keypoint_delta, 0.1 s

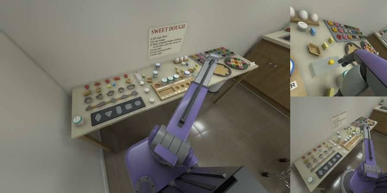R 549 606 750, -1 100 0, 58 1 82, 91, tips 15 -6 122, 24 99 120, 6 100 123, -9 31 78, -18 32 70. Base. Camera 722, 0 80 60, 100 0 0

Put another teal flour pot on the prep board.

R557499506488501504515500494t500500500i500500500m500500500r499501499l500500500
